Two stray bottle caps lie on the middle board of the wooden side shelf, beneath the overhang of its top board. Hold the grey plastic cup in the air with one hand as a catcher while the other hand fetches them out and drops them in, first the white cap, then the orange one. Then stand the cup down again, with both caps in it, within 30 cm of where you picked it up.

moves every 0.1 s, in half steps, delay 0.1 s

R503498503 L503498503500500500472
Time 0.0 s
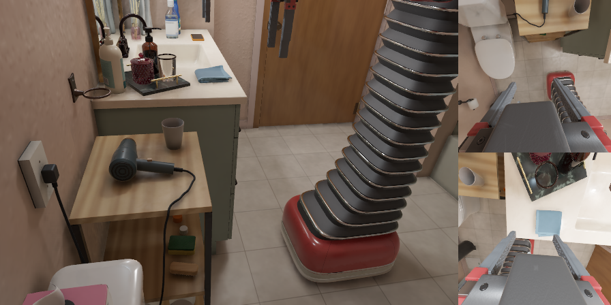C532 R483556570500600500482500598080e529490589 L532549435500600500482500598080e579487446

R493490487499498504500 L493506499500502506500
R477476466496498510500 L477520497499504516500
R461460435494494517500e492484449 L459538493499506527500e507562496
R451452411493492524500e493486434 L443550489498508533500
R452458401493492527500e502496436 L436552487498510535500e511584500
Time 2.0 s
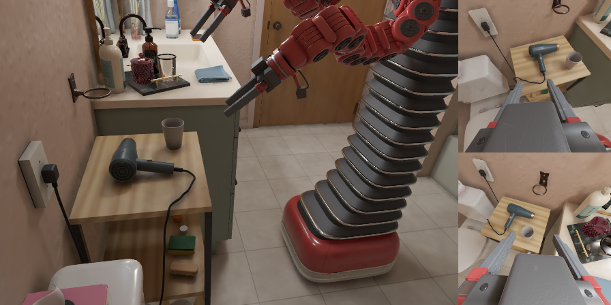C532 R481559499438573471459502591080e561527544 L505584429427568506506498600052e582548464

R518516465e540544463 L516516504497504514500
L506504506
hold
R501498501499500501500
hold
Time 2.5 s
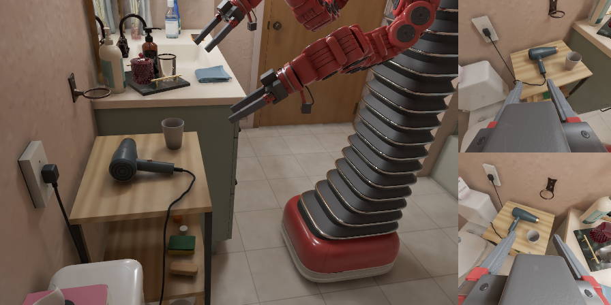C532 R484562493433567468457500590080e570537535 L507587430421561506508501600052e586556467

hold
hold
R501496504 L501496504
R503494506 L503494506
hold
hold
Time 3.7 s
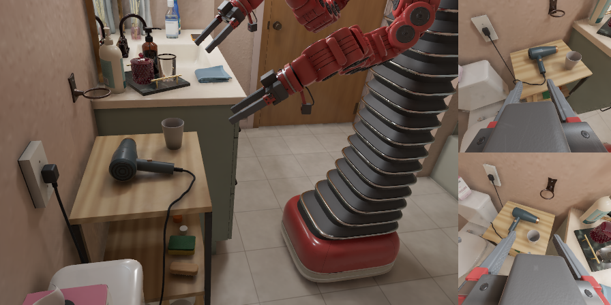C532 R484563493433567468457500590080e571538535 L508588430421561506508500600052e586557467

R500544503e496548501 L500544503e500548497
R503556503e499556501 L500556503500500500500e501554496
R503560503e499558501 L501558504e503556497
R503552503e497552503 L503552503e500554497
R501544501e496548501 L503544503e500550497
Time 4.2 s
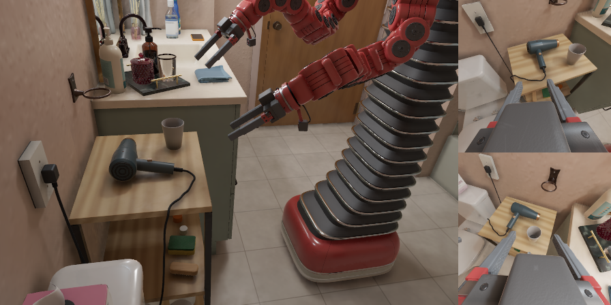C532 R484575493433567468457500590080e571548535 L508600430421562507508500600052e586567467

R503540503e496544501 L501540501e500544497
R503544503e496548501 L503544503e500546497
R501546504e496550501 L501546501e500550497
R500542503e496546501 L503542503e497548497
R501534501e496538501 L500532503e500538497
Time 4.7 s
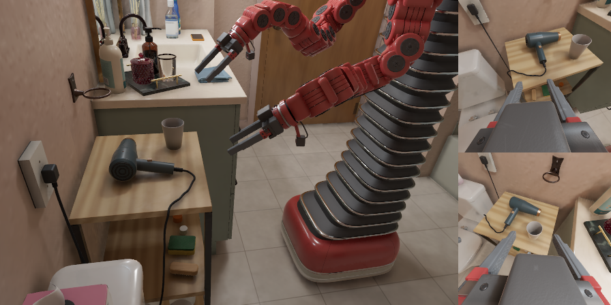C532 R484586493433567468457500590080e571559535 L508611430421562507508500600052e586578467

R503534503e496536501 L503534503e499536499
R503534503e497536503 L501534504e499536499
R501534504e496538501 L501536501e500538497
R501532501e496536501 L501532501e499534496
R501532501e496536501 L501532501e499534496
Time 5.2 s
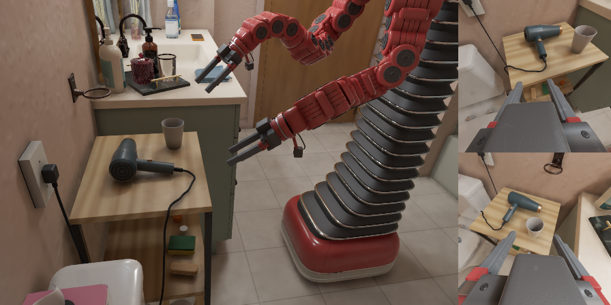C532 R484594493433567468457500590080e571568535 L508619430421562507508500600052e586587467

R501532501e496536501 L503530503e497536497
R503534503e497536503 L501534501e499536499
R503536503e497538503 L501534501e499538499
R503536503e496540501 L501536501e499540499
R500536503e494542503 L503536503e497542497
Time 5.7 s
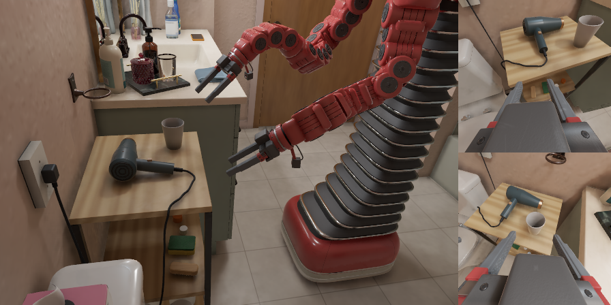C532 R484602493433567468457500590080e571576535 L508627430421562507508500600052e586595467

R501542501e496546501 L501542501e499546499
R501544501e496546501 L501544501e500546497
R503540503e497544500 L500540503e500542497
R503536503e496540501 L503536503e499538499
R503532503e496540501 L503532503e499538499
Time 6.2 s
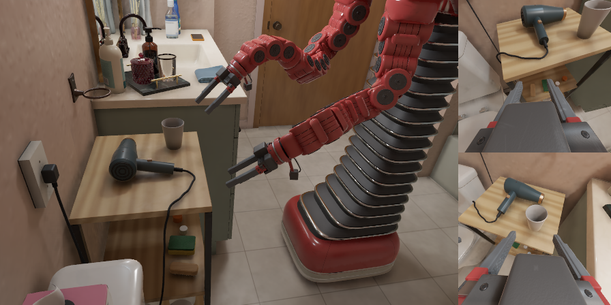C532 R484612493433567468457500590080e571586535 L508637430421562507508500600052e586605467

R501526501e493534501 L501526501e497536497
R500516503 L500514503
hold
hold
R503498503
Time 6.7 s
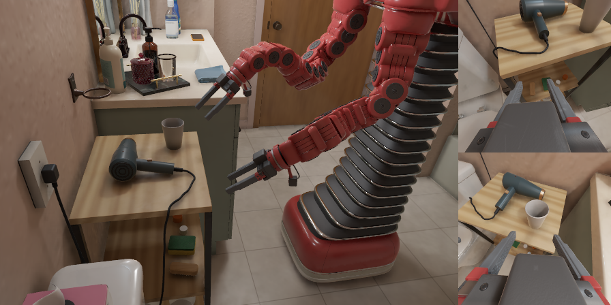C532 R484617493433567468457500590080e571592535 L508642430421562507508500600052e585611467

hold
hold
R477512491496500510500
R452524480491500520500e477548508
R428540473489500525500
R419542464487500527500
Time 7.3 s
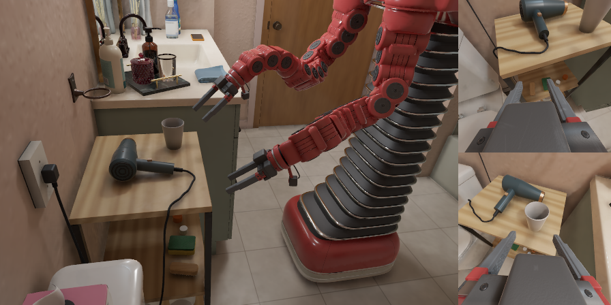C532 R479619491428561467458500591080e567598536 L508642430421562507508500600052e585611467

R417548464490500521500
R421548463493498516500
R431542470 L501498501
R445534479
R466518489497500500500
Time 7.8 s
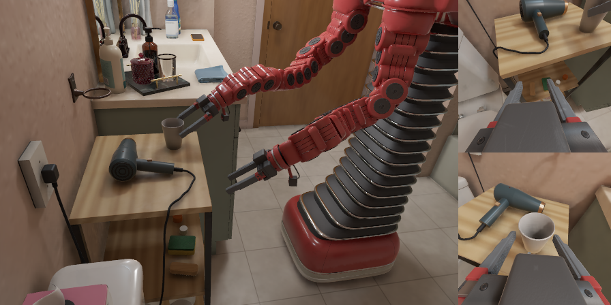C532 R462629483422551464458499591080e555601539 L508642430421562506508500600052e585611467

R486504497497500500500
hold
R503498503
hold
hold
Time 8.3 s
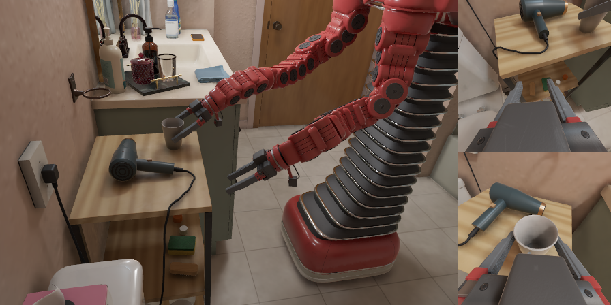C532 R458632481422550463458500591080e550598539 L508642430421562507508500600052e585611467

hold
R501498501500500500496
hold
R503498503500500500496
hold
R501498504500500500496
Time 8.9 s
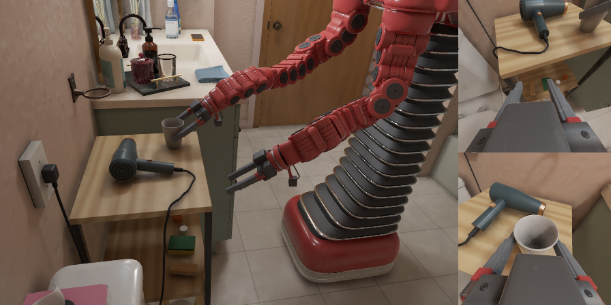C532 R458632481422550463458500591072e550598539 L508642430421562507508500600052e585611467

hold
R500496503500500500496
hold
R501496501500500500496
hold
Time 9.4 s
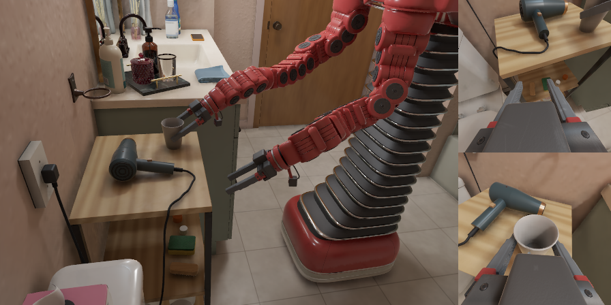C532 R458632481422550464458500591066e550598539 L508642430421562507508500600052e585611467

R508484503499500501496
R520460509499500501505
R545442509
R576440506500498500500
R605456503500498500500
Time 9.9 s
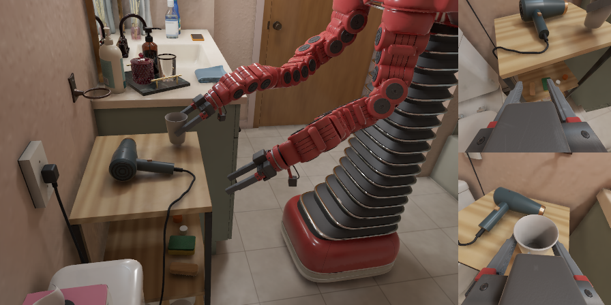C532 R465624482422550463457500590066e557600539 L508642430421562507508500600052e586611467

R620478502500498500500
R624504500500498500500
R620532502501496501500
R606560502501494501500
R585586503501492501500e588566503 Le499500499
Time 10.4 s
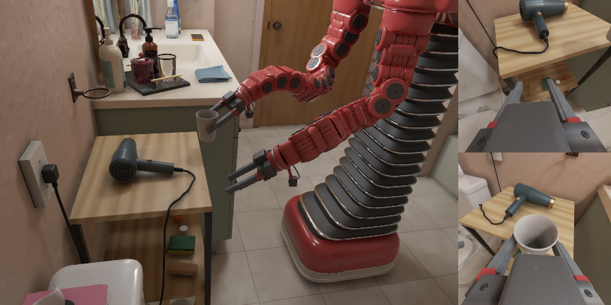C532 R488625483423550460454500589066e580606533 L508642430421562507509500600052e586611467

R561604502500492500500
R540616500500490500500
R528624500500490500500
R520624500500488500500
R518626501500488500500
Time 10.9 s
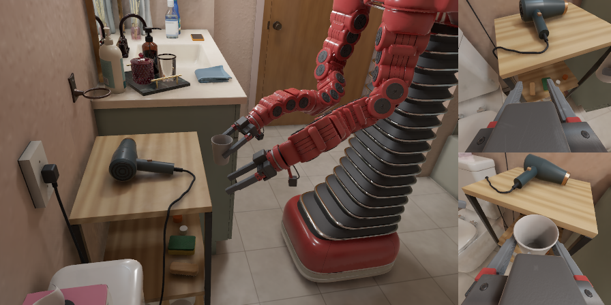C532 R500653482426550455447500585066e594624537 L508642430421562507508500600052e585611467

R516624504500488500500
R517624503500488500500
R516622501500488500500
R516622501497488500500
R516620501497488500500
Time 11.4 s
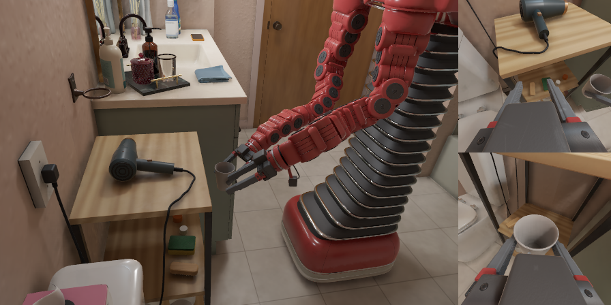C532 R503678482430550449441499581066e593635544 L508642430421562507508500600052e585611467

R514608503499490499500
R511590503500490500500
R507562501
hold
hold
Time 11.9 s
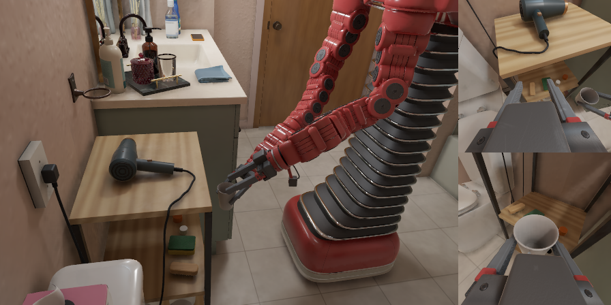C532 R505700483434550444435500576066e585644551 L508642430421562507508500600052e585611467

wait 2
R501496501
hold
R500500503 L501498501
R501506504e494506500 L500506503e500508497
R503516503e497518500 L500518503e500520497
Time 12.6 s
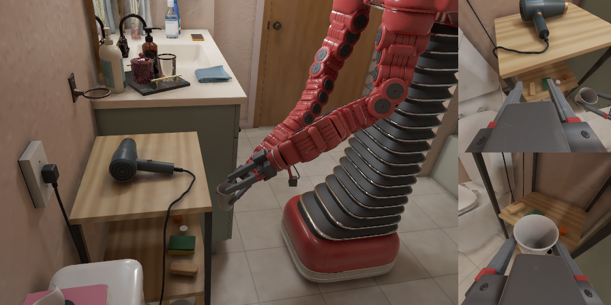C532 R505700482434550444435500576065e584645551 L508642430421562507508500600052e586611467

R501530501e499532499 L503530503e500534497
R500542500e497546500 L503540503e500546497
R500552500e494556500 L501550501e500556497
R501560501e496564501 L501562501e501566496
R500568503e493570504 L501570501e503570497
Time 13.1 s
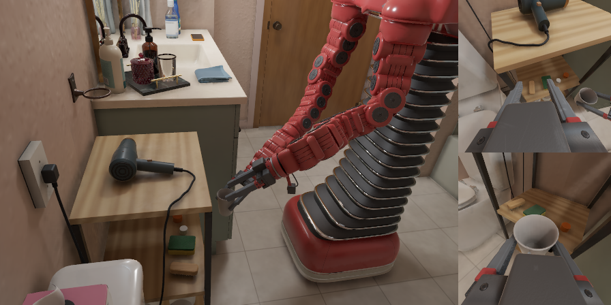C532 R505708483434550444435500576065e585652551 L508650430421561507509500600052e585619467

R500564500e494568503 L501566501e503566497
R501560501e496562501 L500560503e501562499
R501552501e497558500 L501552501e500558497
R501550501e499556501 L503550503e499556499
R501550501e497554500 L501550501e500554497
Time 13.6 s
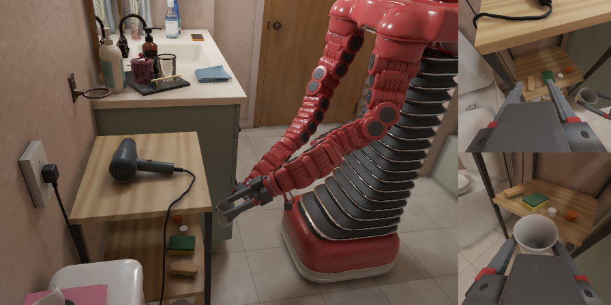C532 R505723483434550444435500576065e584667551 L508665430421562507509500600052e586633467

R501554501e497556500 L500554503e501556499
R501552501e497556500 L500552503e500556497
R500550500e497556500 L501550501e500556497
R500550500e497554500 L501550501e500556497
R501550501e497556500 L501550501e500556497
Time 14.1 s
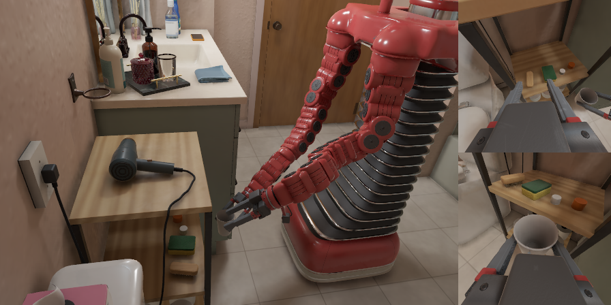C532 R505736483434550444435500576065e584679551 L508677430421562507508500600052e586646467

R501552501e499556501 L501554501e500556500
R501550501e499556501 L501552501e500556500
R500552503e496556501 L501552501e500556500
R501548501e499554501 L500548503e499554499
R501542501e500548500 L500542503e499550499
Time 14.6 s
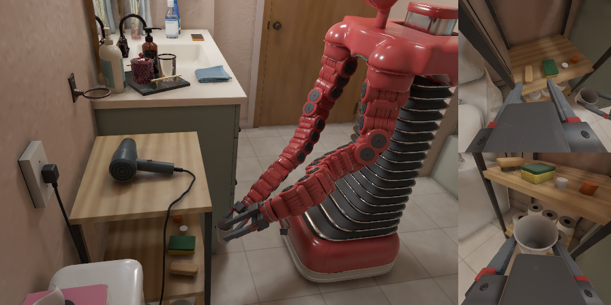C532 R505748483434550444435500576065e584692551 L508690430421562507508500600052e586658467

R501532501e501538499 L501530501e497538500
R500518500e501520499 L501518501e499524499
Re497510500 Le500510497
hold
L501498501
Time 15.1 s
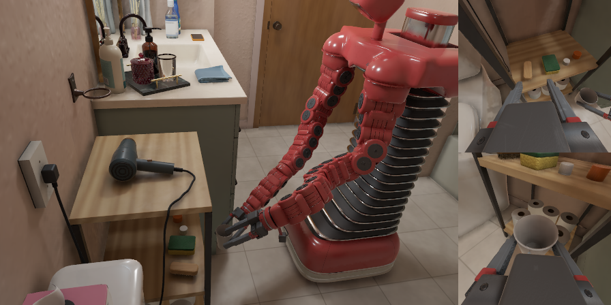C532 R505755482434550444435500576065e584699551 L508697430421562507508500600052e585666467

hold
hold
L501498501
L496500510501498499500
L482506532501494496500e482514532
L464512558501488493500
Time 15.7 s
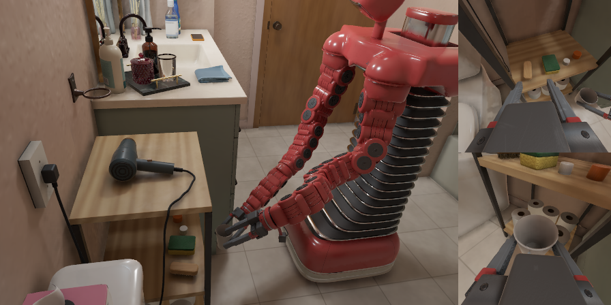C532 R505755483434550444435500576065e584699551 L508697430422562506508500600052e585666467

L447520580500482489500
R501496501 L439524592500478489500
L436532600499478487500
L436538600499478487500
R501498501 L437542599500478486500
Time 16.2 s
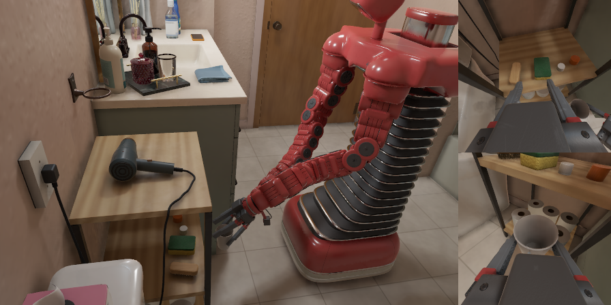C532 R505755483434550444435500576065e584699551 L497702446426568498495498600052e577668486

L439546595501476487500
L442548589500478489500
L447552586500480489500
L457544571500484492500
L469530551500488494500
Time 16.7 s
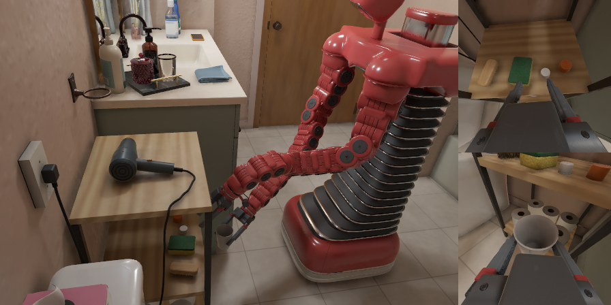C532 R505755483434550444435500576065e584699551 L483713467435575487479499598052e570669502

L486516525
L496506507
hold
hold
hold
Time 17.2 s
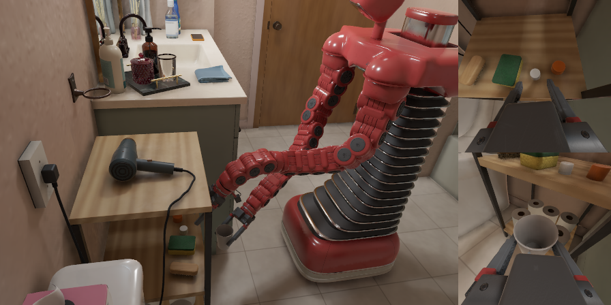C532 R505755483434550444435500576065e585699551 L479718474438577483474500596052e567670504

hold
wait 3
L484514499
L469532497499500501500
L455548491
L453552487
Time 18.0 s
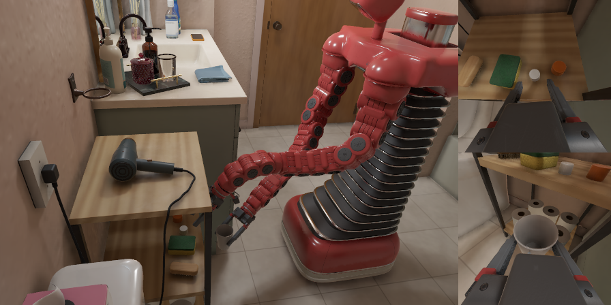C532 R505755483434550444435500576065e585699551 L475722474438577483474500597052e565670499

L459548487
L469538489
L483518491
L493504496
hold
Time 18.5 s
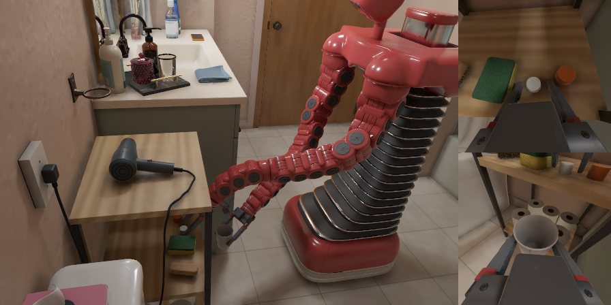C532 R505755483434550444435500576065e585699551 L468731472438577483474500596052e559668490

hold
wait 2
L500496500500500500460
L500496500500500500460
L501496501500500500460
L501498501500500500462
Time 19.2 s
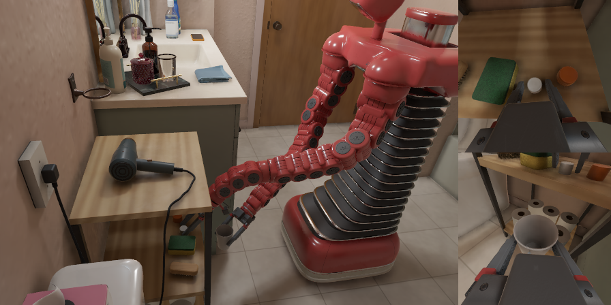C532 R505755483434550444435500576065e585699551 L467731471438576483474500597032e559668490

hold
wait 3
L503492503
L510470504500502500500
L521446510499506499500e520490517
L547432519500514494500
